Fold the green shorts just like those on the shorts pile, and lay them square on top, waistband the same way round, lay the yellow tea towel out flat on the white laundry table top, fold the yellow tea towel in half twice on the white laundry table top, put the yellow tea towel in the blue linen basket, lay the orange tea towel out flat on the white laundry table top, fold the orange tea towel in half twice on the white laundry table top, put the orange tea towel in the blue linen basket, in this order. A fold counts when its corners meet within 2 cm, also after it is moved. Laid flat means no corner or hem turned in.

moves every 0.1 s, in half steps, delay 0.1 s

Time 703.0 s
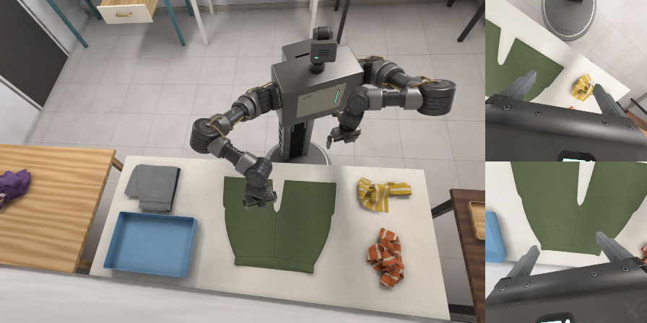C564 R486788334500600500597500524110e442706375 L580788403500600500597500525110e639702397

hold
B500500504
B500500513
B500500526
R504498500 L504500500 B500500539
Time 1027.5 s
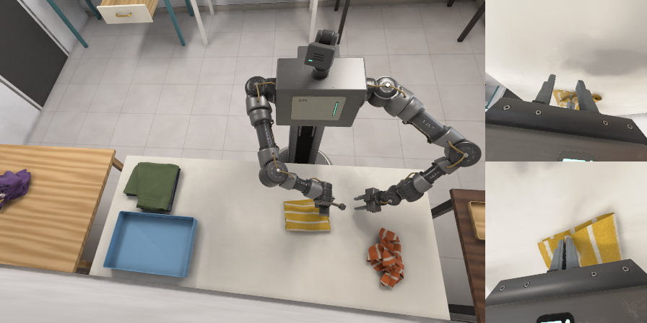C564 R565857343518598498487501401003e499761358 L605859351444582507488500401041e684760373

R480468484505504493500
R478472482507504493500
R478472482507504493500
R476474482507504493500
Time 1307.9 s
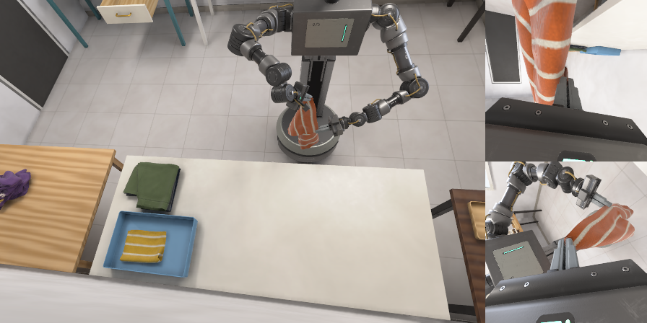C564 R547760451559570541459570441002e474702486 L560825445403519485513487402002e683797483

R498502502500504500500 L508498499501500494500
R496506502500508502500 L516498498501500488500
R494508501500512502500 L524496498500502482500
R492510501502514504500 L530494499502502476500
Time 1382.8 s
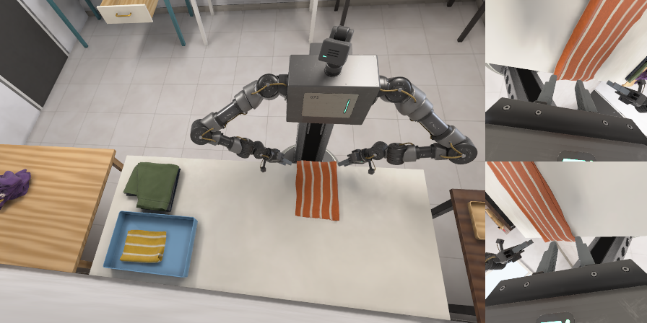C564 R524852412571570492434570528035e418774421 L594851406435576505424437485037e701781390

R537526545480480502500 L508522539483526516500
R534534543482482502500e526552499 L500534540483522512500
R528536535486486501500 L495536535485516510500
R519528526490492501500 L496528524489510507500
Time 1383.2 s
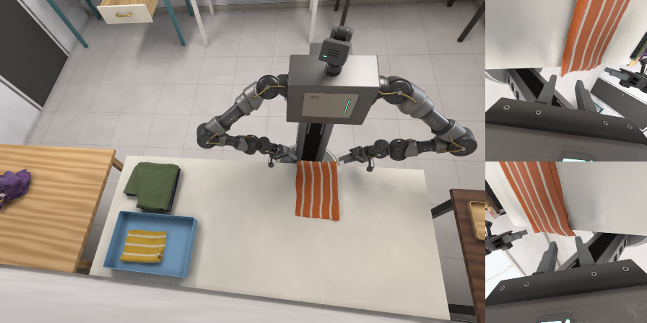C564 R532858420571570493431572510035e423785421 L595857414429570507430429504037e704786398

R509514513 L497516514
R504504504
hold
hold
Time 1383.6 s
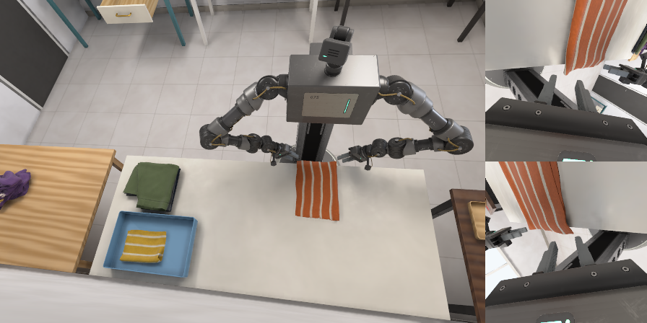C564 R533860422571570492431572507035e424787422 L595859416428569507431428507037e703787400

hold
hold
R502504502500498500500 L496502502
R506510501 L490508501
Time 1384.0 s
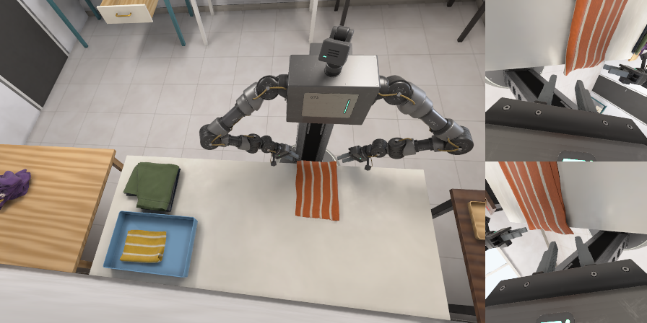C564 R533860422571570492431572507035e424787422 L595859416428569507431428507037e703788400

R512516501 L484512502500502500500e483514488
R518518500 L482516502e481518486
R520520498 L480518504e479522490
R518518498 L480518504
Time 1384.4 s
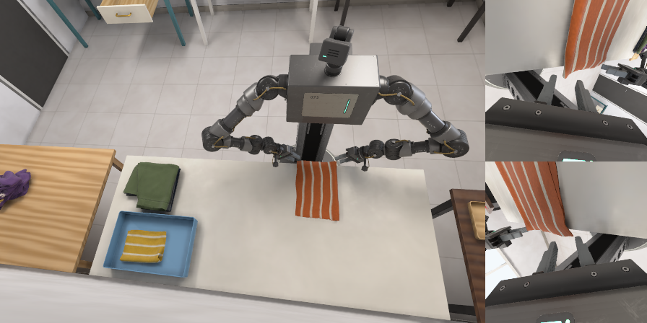C564 R536864422571570493431572507035e428791420 L591862417429569508431428508037e699792398

R518518496 L478518502
R518518496 L480518500
R516514496 L484514500
R510512497 L490510499
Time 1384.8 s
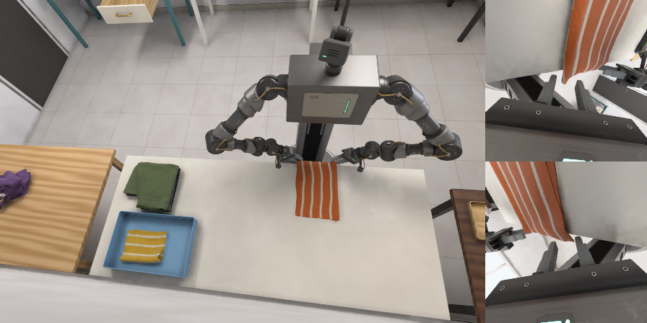C564 R540868421571570493431572507035e431795418 L587866417428569508431428508037e695796397

R506506499 L496506498
hold
L500500500
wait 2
R500500498
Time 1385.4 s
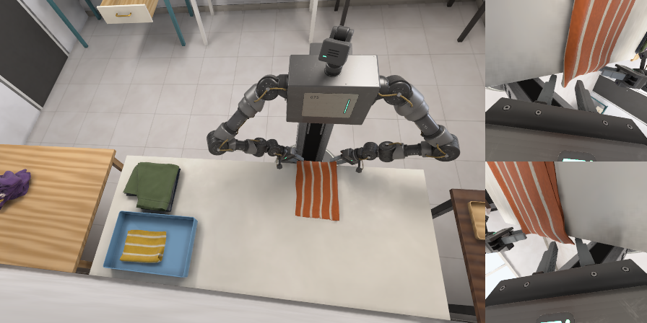C564 R541869421571570493431572507035e432796418 L586867417428569508431428508037e695797397

R500500496 L500500498
R499500494 L500500496
R499500494 L499500494
R499500492 L499500494500498500500
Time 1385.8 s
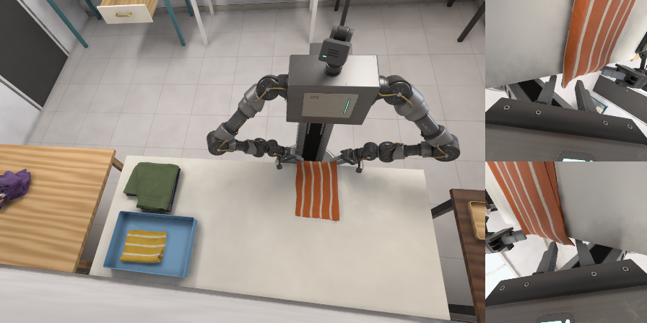C564 R541869420571570493431572507035e432796418 L586867416428569508431428508037e695796396

R499500492 L500500496
L500500496
R500500496
hold
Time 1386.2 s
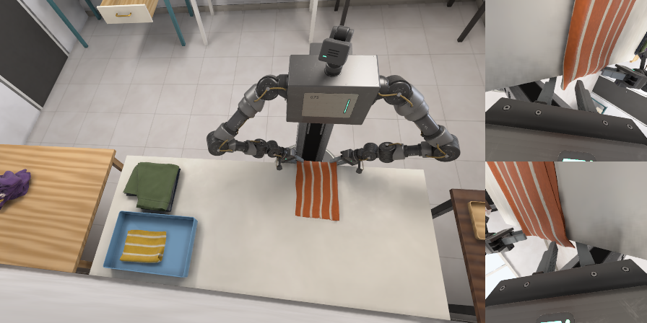C564 R540869419571570493431572507035e432795417 L586867415428569507431428507037e695796396

R500500500
hold
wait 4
R500500500500500500495 L500500500500500500494
R500498500
